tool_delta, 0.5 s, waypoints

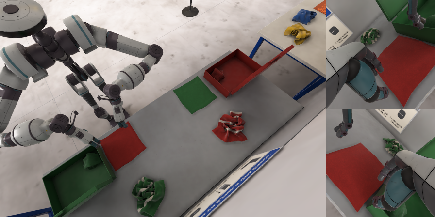R -546 1019 253, 0 100 0, 82 0 -57, 46, tips 21 25 153, 30 91 155, 6 91 154. L -358 1018 390, 2 100 0, -28 0 96, 45, tips 21 -26 153, 30 -90 154, 6 -91 155. Base. Camera 1988, -6 90 42, 100 7 0

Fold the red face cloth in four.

R524498588498499509501t500500500i500500500m500500500 L507508587502501490501t500500500i500500500m500500500 B500500500
